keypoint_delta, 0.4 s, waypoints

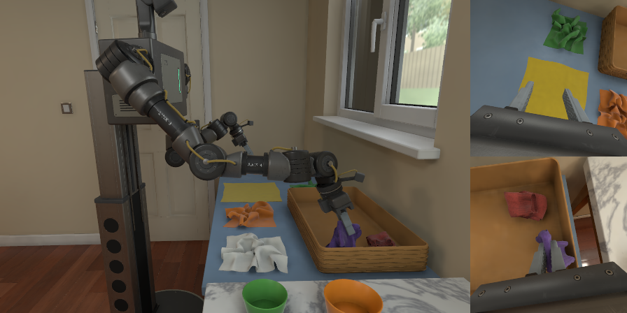R 316 393 756, 41 91 -9, 5 -12 -99, 10. L 74 313 1420, 52 85 2, 3 0 -100, 58. Base. Camera 1299, 0 22 98, 100 2 0

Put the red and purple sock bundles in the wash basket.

R500538537500499474500495485 L500500500 B500500500
